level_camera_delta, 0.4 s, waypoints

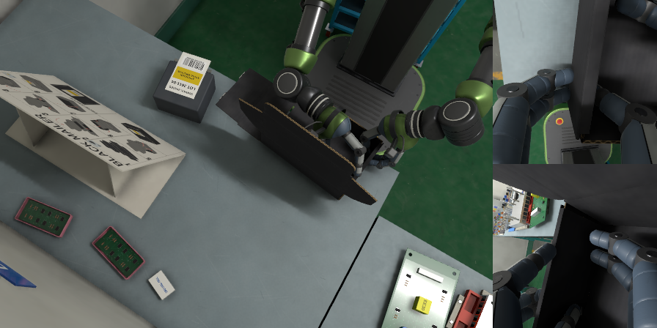R 242 946 303, 34 47 -81, -67 73 14, 36, tips 0 -29 146, 12 24 146, -12 24 146. L 317 979 351, -29 94 -20, -79 -12 60, 5, tips 0 13 144, 12 -9 144, -12 -10 145. Base. Camera 1812, 1 95 32, 100 -1 0

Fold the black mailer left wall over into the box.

R502473500504500503490t500513496i500504500m500504500 L498499500500500500508t500504500i500495500m500495500 B500500500
